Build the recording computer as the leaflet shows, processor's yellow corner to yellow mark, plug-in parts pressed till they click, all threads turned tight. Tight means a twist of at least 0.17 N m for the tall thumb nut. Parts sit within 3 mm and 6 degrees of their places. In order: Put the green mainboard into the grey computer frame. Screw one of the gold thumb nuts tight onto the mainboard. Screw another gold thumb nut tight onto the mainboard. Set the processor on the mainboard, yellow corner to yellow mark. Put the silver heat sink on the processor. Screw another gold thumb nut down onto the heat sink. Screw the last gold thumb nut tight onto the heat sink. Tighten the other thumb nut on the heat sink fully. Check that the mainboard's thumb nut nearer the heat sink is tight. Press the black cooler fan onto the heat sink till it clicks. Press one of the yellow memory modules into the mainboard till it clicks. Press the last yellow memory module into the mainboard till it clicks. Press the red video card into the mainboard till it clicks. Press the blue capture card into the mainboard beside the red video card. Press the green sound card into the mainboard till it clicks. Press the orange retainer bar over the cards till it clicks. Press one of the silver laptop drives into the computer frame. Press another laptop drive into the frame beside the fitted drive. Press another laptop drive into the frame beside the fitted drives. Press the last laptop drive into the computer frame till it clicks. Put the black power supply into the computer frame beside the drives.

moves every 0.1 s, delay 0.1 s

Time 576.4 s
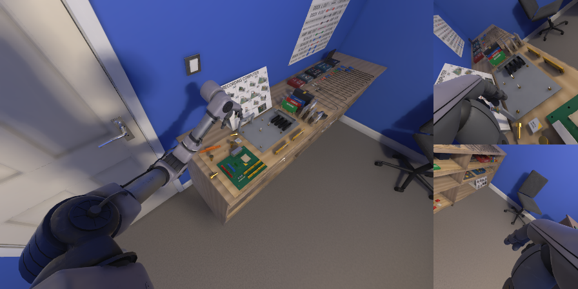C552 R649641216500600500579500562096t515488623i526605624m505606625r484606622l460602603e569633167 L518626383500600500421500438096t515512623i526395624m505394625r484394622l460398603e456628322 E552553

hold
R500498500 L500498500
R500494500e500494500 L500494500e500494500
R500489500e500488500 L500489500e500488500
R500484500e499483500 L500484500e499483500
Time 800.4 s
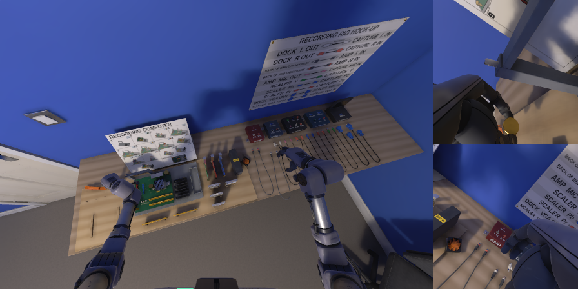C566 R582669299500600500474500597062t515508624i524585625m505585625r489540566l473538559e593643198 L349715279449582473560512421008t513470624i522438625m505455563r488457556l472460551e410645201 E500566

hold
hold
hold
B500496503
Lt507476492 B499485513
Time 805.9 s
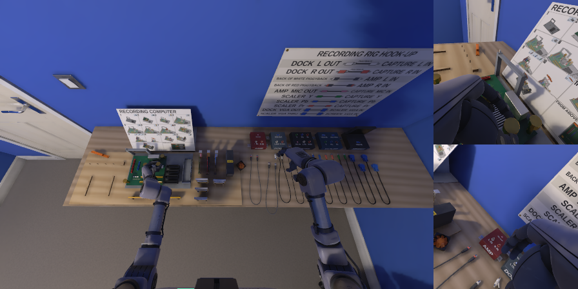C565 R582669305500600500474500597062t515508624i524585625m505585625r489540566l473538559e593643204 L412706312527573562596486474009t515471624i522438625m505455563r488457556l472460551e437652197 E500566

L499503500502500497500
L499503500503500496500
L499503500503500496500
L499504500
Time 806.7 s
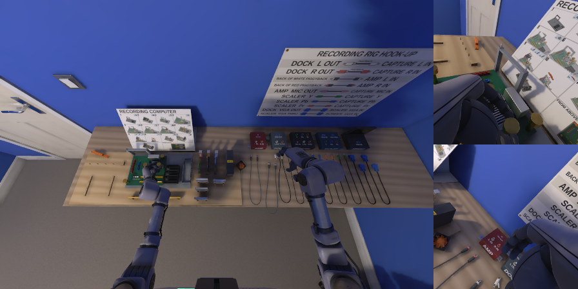C565 R582669305500600500474500597062t515508624i524585625m505585625r489540566l473538559e593643204 L412709312532569565595482474009t515471624i522438625m505455563r488457556l472460551e435651197 E500566

L500506499
hold
L500500499500500500500
hold
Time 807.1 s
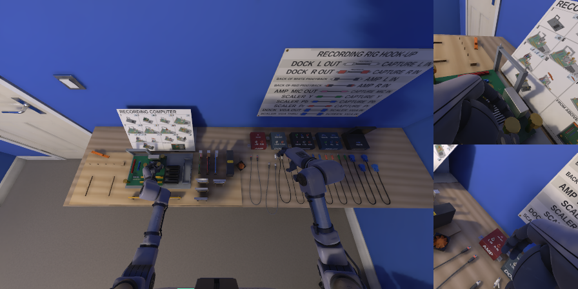C565 R582669305500600500474500597062t515508624i524585625m505585625r489540566l473538559e593643204 L412709313532569565595482473009t516471624i522438625m505455563r488457556l472460551e435651198 E500566

hold
hold
hold
hold
L500498499
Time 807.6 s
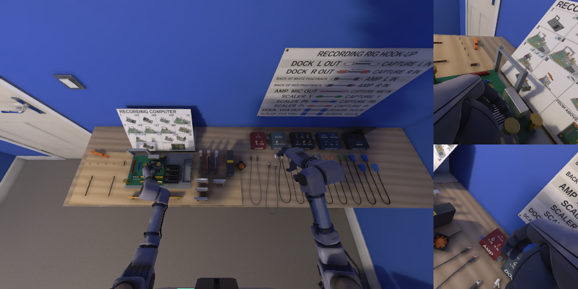C565 R582669305500600500474500597062t515508624i524585625m505585625r489540566l473538559e593643204 L412709313532569565595482473009t515471623i522438625m505455563r488457556l472460551e435651197 E500566

L500495500
L500493501
L499493501
hold
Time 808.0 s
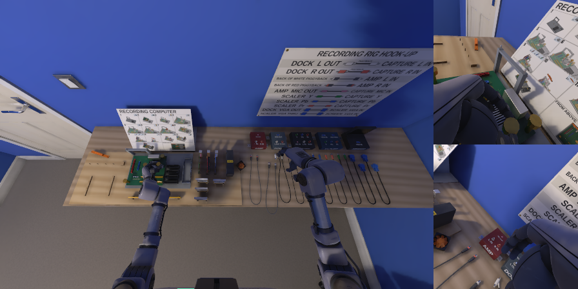C565 R582669305500600500474500597062t515508624i524585625m505585625r489540566l473538559e593643204 L412707313532569565595482473008t514470623i522438625m505455563r488457556l472460551e435651197 E500566

hold
hold
hold
L501500500501500501500
L502501499501500503500
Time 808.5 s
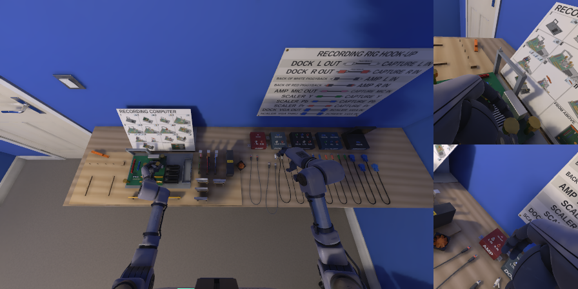C565 R582669305500600500474500597062t515508624i524585625m505585625r489540566l473538559e593643204 L411706313532569565595482473008t514470623i522438625m505455563r488457556l472460551e434651197 E500566

L502502498501500503500
L501501499501500503500
L500503500
L500505500
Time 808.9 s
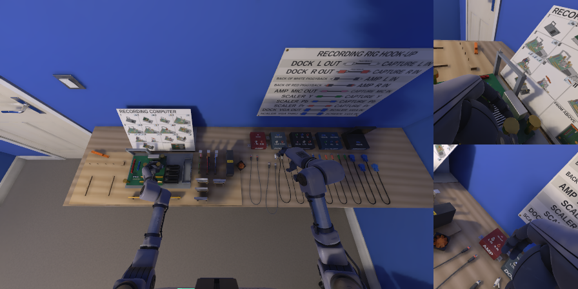C565 R582669305500600500474500597062t515508624i524585625m505585625r489540566l473538559e593643204 L412707312529569566595486473008t514470623i522438625m505455563r488457556l472460551e435651196 E500566

L500506500
L500505500
L500506500
L500505499
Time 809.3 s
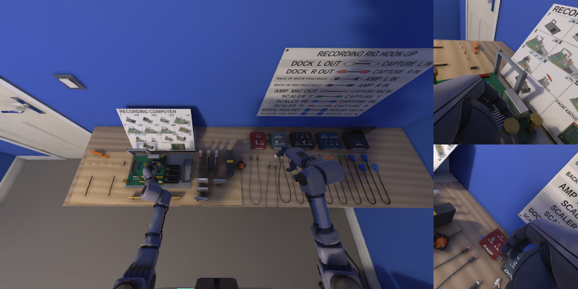C565 R582669305500600500474500597062t515508624i524585625m505585625r489540566l473538559e593643204 L412709312528569566595487473008t514470623i522438625m505455563r488457556l472460551e435651197 E500566

L500505499
Lt503476491
L500500499
hold
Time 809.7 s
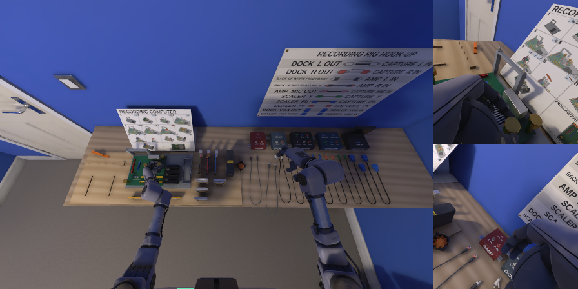C565 R582669305500600500474500597062t515508624i524585625m505585625r489540566l473538559e593643204 L412709313528569567595487473009t516471623i522438625m505455563r488457556l472460551e435651197 E500566

hold
hold
hold
hold
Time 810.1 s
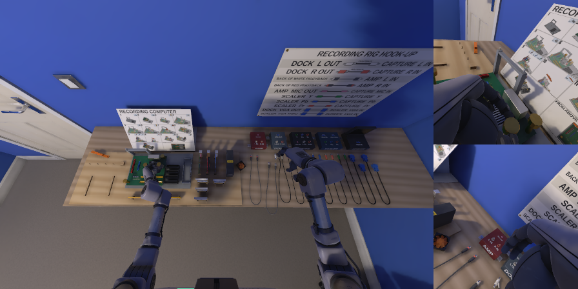C565 R582669305500600500474500597062t515508624i524585625m505585625r489540566l473538559e593643204 L412709313529569567595487473009t515471623i522438625m505455563r488457556l472460551e435651197 E500566

L500498499
L500495500
L500493501
L500493501
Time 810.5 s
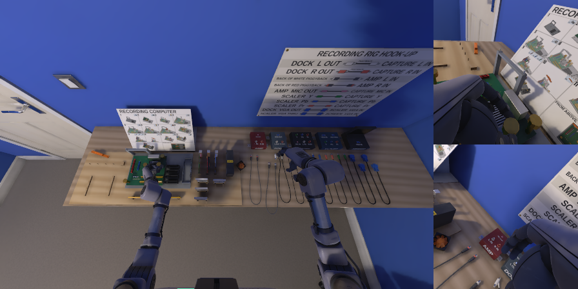C565 R582669305500600500474500597062t515508624i524585625m505585625r489540566l473538559e593643204 L412708313528569566595487473008t513470623i522438625m505455563r488457556l472460551e435651197 E500566

hold
L500499500
hold
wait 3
L499500499500500498500t507476492
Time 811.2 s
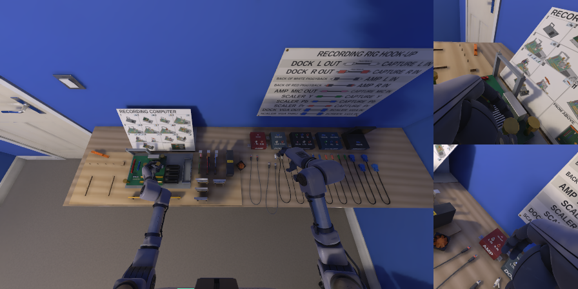C565 R582669305500600500474500597062t515508624i524585625m505585625r489540566l473538559e593643204 L412706313528569566595487473008t513470623i522438625m505455563r488457556l472460551e436651197 E500566

L499501498499500497500
L500502498498500496500
L501502499498500496500
L500503500
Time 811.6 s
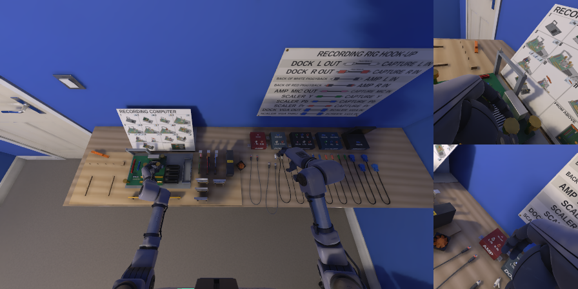C565 R582669305500600500474500597062t515508624i524585625m505585625r489540566l473538559e593643204 L412707312530569566595484473009t514471624i522438625m505455563r488457556l472460551e435651196 E500566

L500505500
L500506500
L500506500
L500505500
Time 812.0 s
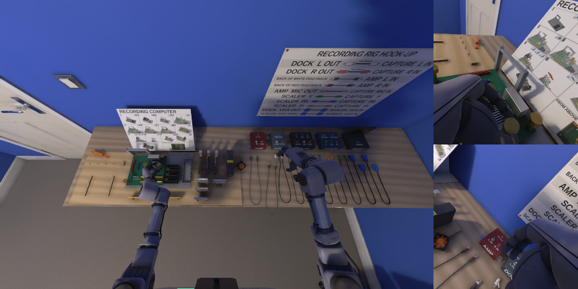C565 R582669305500600500474500597062t515508624i524585625m505585625r489540566l473538559e593643204 L412709312532569565594480473009t515471624i522438625m505455563r488457556l472460551e435651197 E500566

L500505499
hold
L500505498
L500500499500500500500
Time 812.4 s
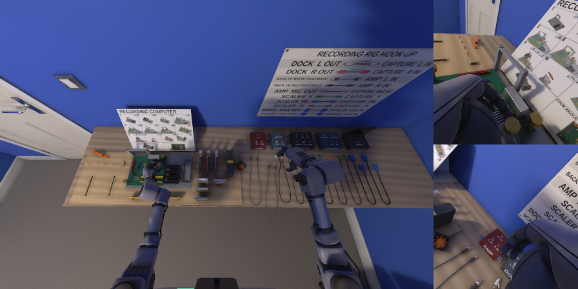C565 R582669305500600500474500597062t515508624i524585625m505585625r489540566l473538559e593643204 L412709313532568565594481473009t516471624i522438625m505455563r488457556l472460551e435651197 E500566

Lt502475491
hold
hold
hold
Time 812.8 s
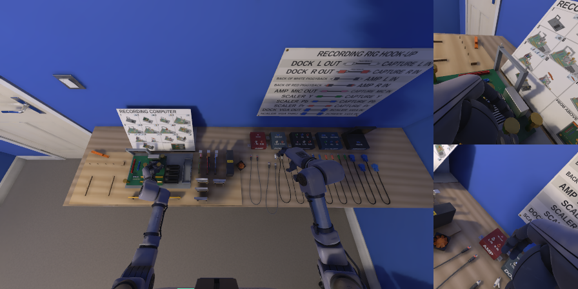C565 R582669305500600500474500597062t515508624i524585625m505585625r489540566l473538559e593643204 L412709313533568565594481473009t514471624i522438625m505455563r488457556l472460551e435651197 E500566

hold
L500498499
L500495500
L500493501
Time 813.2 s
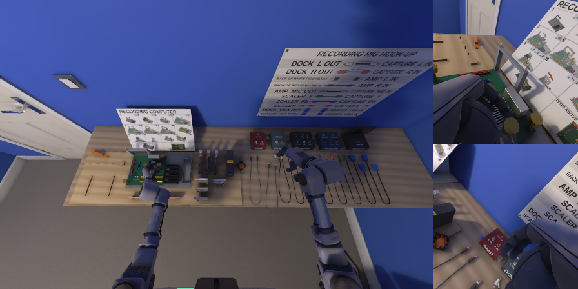C565 R582669305500600500474500597062t515508624i524585625m505585625r489540566l473538559e593643204 L412709312533568565594481473008t513470623i522438625m505455563r488457556l472460551e435651197 E500566

L500493501t507475491
L500496500
hold
hold
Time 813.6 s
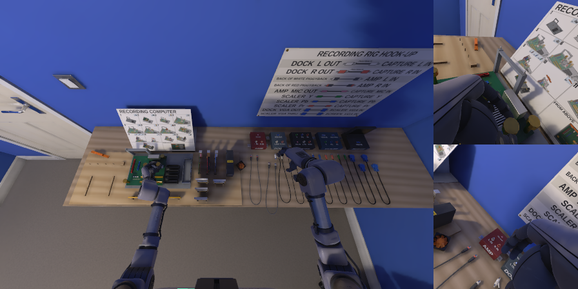C565 R582669305500600500474500597062t515508624i524585625m505585625r489540566l473538559e593643204 L412706312532568565594481473008t513470624i522438625m505455563r488457556l472460551e434651196 E500566

hold
L499501501501500500500
L499502501502500500500
L499504501
L500506500
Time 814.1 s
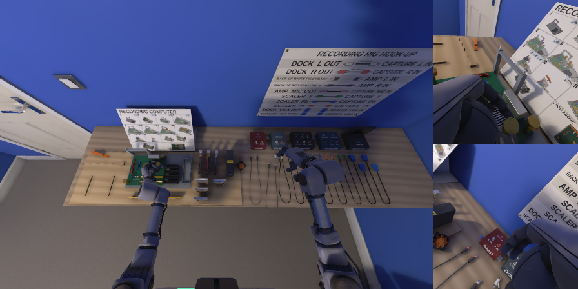C565 R582669305500600500474500597062t515508624i524585625m505585625r489540566l473538559e593643204 L412707313532567566594481473008t513470624i522438625m505455563r488457556l472460551e434651197 E500566

L500506500
L500506500
L500506500
L500505499
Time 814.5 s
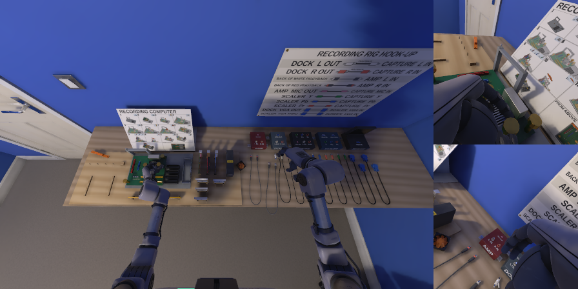C565 R582669305500600500474500597062t515508624i524585625m505585625r489540566l473538559e593643204 L412709313533567567594481473008t514470624i522438625m505455563r488457556l472460551e434651197 E500566

hold
hold
L500500499
L500496499
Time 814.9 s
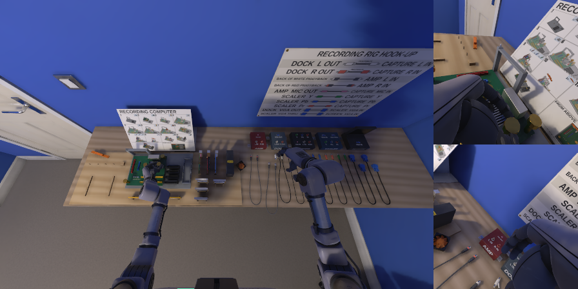C565 R582669305500600500474500597062t515508624i524585625m505585625r489540566l473538559e593643204 L411709313533567567594482473009t515471624i522438625m505455563r488457556l472460551e434651197 E500566

L500493500500500500500
L500491502
L500494501
hold
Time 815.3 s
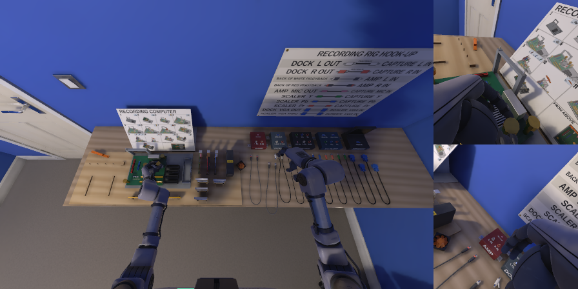C565 R582669305500600500474500597062t515508624i524585625m505585625r489540566l473538559e593643204 L411707313533567567594481473008t514470624i522438625m505455563r488457556l472460551e434651197 E500566

hold
hold
hold
L500501499500500501500
L501503497499500502500
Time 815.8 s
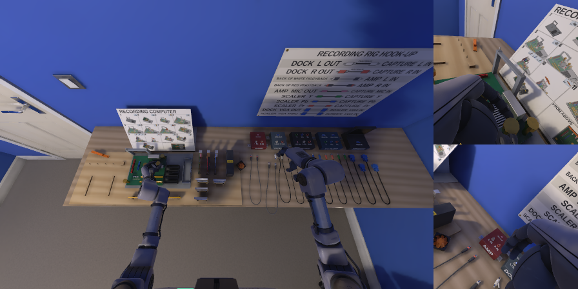C565 R582669305500600500474500597062t515508624i524585625m505585625r489540566l473538559e593643204 L411706313532567567594482473008t514470624i522438625m505455563r488457556l472460551e434651197 E500566

L501505497
L501506499
L500505500
L500506500
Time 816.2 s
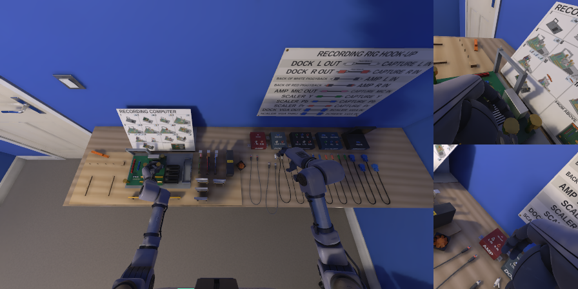C565 R582669305500600500474500597062t515508624i524585625m505585625r489540566l473538559e593643204 L412708313531568566595483473008t514470624i522438625m505455563r488457556l472460551e435651197 E500566

L500506500
L500506500
hold
L500500499500500500500
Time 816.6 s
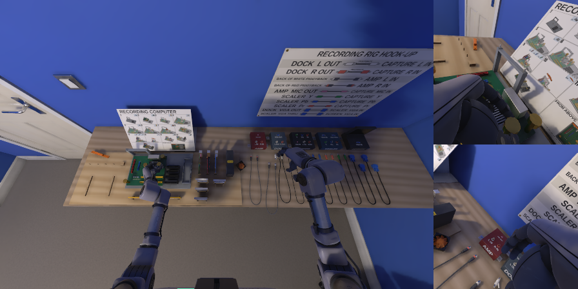C565 R582669305500600500474500597062t515508624i524585625m505585625r489540566l473538559e593643204 L412709313531568567595483473009t515471624i522438625m505455563r488457556l472460551e435651197 E500566

L500500498
hold
hold
hold
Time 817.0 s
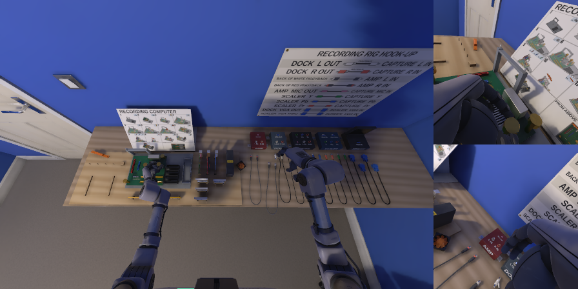C565 R582669305500600500474500597062t515508624i524585625m505585625r489540566l473538559e593643204 L412709313531568567595483472009t515471624i522438625m505455563r488457556l472460551e434651197 E500566

hold
L500498499
L500495500
L500492501
L499493501
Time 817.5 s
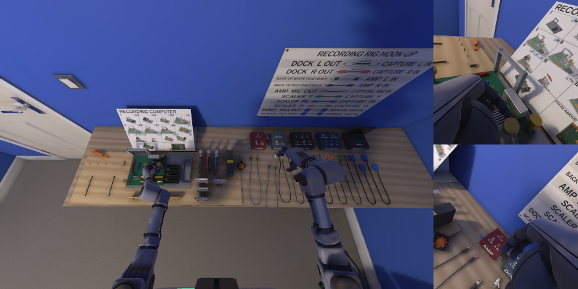C565 R582669305500600500474500597062t515508624i524585625m505585625r489540566l473538559e593643204 L412708313531568567595483472009t514471624i522438625m505455563r488457556l472460551e434651197 E500566

L499496500
hold
hold
hold
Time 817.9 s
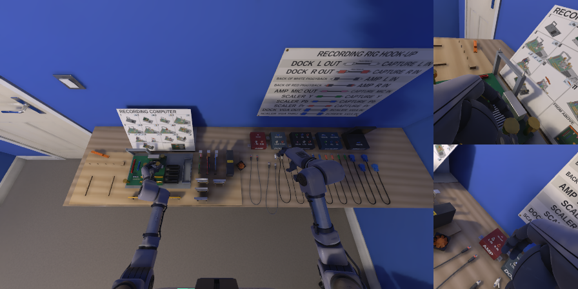C565 R582669305500600500474500597062t515508624i524585625m505585625r489540566l473538559e593643204 L411706313531568567595483472009t514471624i522438625m505455563r488457556l472460551e434651196 E500566

L501501500
L502502498500500501500
L502503498
L501505498
L501505500
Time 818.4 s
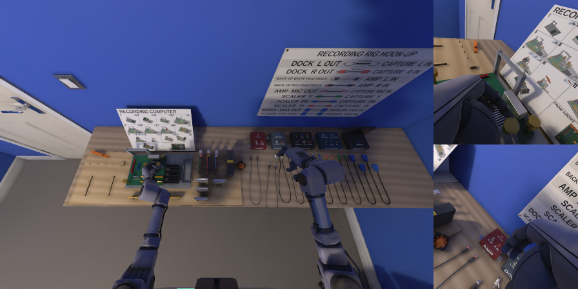C565 R582669305500600500474500597062t515508624i524585625m505585625r489540566l473538559e593643204 L412707312531568566595484473009t514471624i522438625m505455563r488457556l472460551e435651196 E500566

L501506500
L500506500
L499505500
L500505499
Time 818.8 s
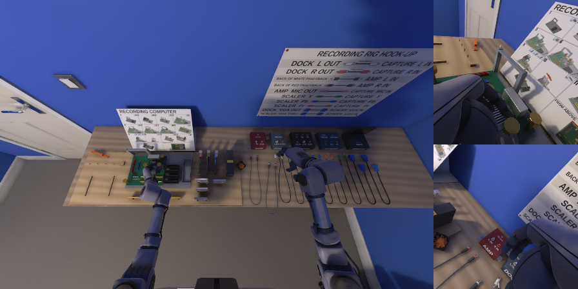C565 R582669305500600500474500597062t515508624i524585625m505585625r489540566l473538559e593643204 L412709313531568567595484472009t515471624i522438625m505455563r488457556l472460551e435651197 E500566

hold
L500500499500500500500
hold
hold
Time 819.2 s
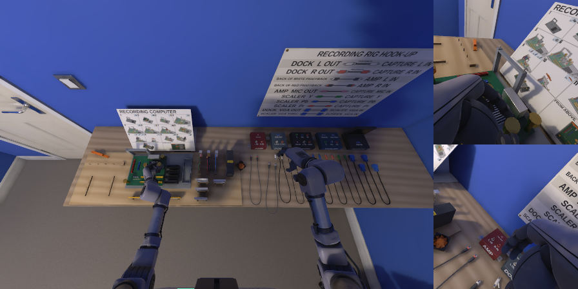C565 R582669305500600500474500597062t515508624i524585625m505585625r489540566l473538559e593643204 L412709313531567567595484472009t515471624i522438625m505455563r488457556l472460551e435651197 E500566

hold
hold
hold
L500498499
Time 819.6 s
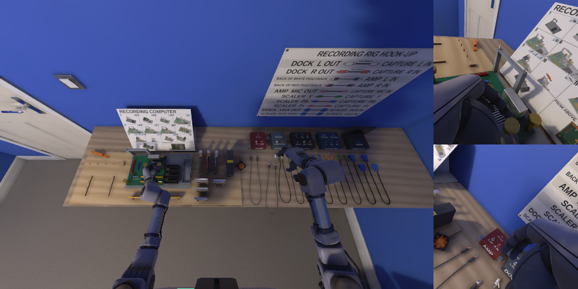C565 R582669305500600500474500597062t515508624i524585625m505585625r489540566l473538559e593643204 L412709313531567567595484472009t515471624i522438625m505455563r488457556l472460551e435651197 E500566

L500494500
L500492501
L499493502
L499496500
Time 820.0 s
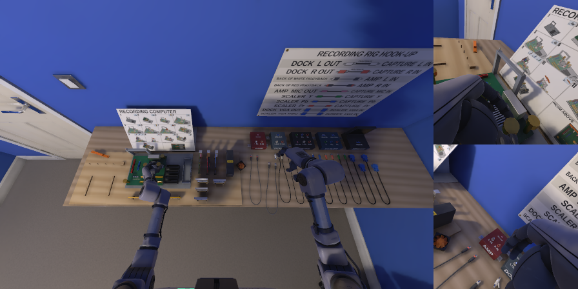C565 R582669305500600500474500597062t515508624i524585625m505585625r489540566l473538559e593643204 L412707313531568567595484472009t514471624i522438625m505455563r488457556l472460551e435651196 E500566

L500498500
hold
hold
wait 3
L499502500
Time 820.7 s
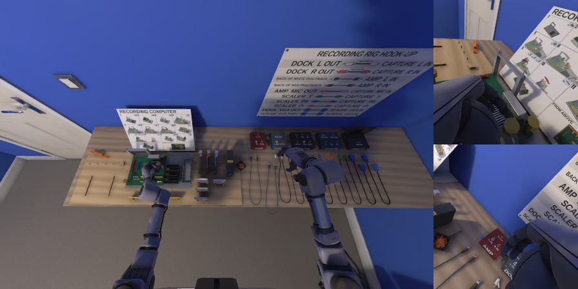C565 R582669305500600500474500597062t515508624i524585625m505585625r489540566l473538559e593643204 L412706313531568567595484472009t514471624i522438625m505455563r488457556l472460551e435651196 E500566

L499504500500500499500
L499505500
L499505500
L500506500
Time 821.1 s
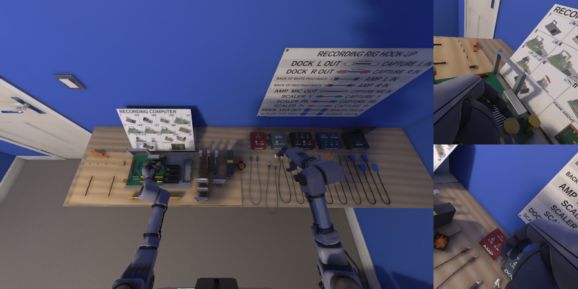C565 R582669305500600500474500597062t515508624i524585625m505585625r489540566l473538559e593643204 L412708313532567567595483472009t514471624i522438625m505455563r488457556l472460551e434651196 E500566

L500506500
L500506500
hold
hold
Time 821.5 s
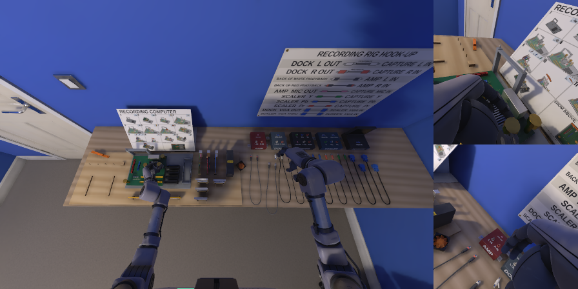C565 R582669305500600500474500597062t515508624i524585625m505585625r489540566l473538559e593643204 L412709313532567567595483472009t515471624i522438625m505455563r488457556l472460551e434651197 E500566

hold
L500500499
L500496499
L500492500500500500500
